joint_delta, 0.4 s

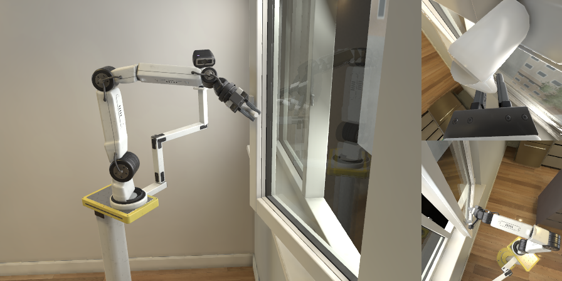R joints -31 -10 106 -31 36 99, 535 187 1361, 80 13 -58, 42 57 71, 17. Camera 1084 -801 1665, -56 76 -32, 81 58 -4

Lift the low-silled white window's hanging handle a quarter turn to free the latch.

R539451540584483398483
